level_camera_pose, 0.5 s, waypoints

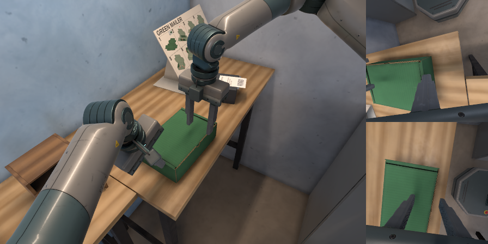R 36 458 486, -4 100 2, 82 5 -57, 60. L -83 496 375, 23 92 32, -55 39 -74, 0. Base. Camera 574, -2 67 74, 100 3 0
R509615372496600502582505443060 L479624344523592532445539426000 B500500500

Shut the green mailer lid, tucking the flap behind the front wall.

R531606402470594512585533458052 L479626344522593530445538425000
